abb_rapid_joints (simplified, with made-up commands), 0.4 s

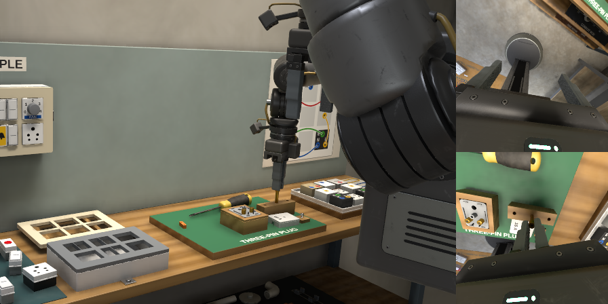R joints 100 46 -116 76 -73 11 113, 573 -452 962, 0 0 -100, 12 -99 0, 11. L joints 147 -4 -101 114 -47 45 -140, 313 -48 1227, 0 0 -100, 0 -100 0, 110. Torso joints 784. Camera -69 762 1344, 54 -81 -22, -82 -56 7
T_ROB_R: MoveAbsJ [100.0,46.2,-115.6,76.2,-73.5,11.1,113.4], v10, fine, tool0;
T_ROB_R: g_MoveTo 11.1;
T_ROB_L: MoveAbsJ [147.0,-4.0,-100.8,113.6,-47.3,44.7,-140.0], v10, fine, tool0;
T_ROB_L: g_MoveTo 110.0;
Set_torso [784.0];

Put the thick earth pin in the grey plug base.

T_ROB_R: MoveAbsJ [102.5,38.9,-117.2,77.7,-73.0,13.7,134.5], v200, fine, tool0;
T_ROB_R: g_MoveTo 0.0;
T_ROB_L: MoveAbsJ [147.0,-3.9,-100.9,113.7,-47.3,44.6,-140.1], v10, fine, tool0;
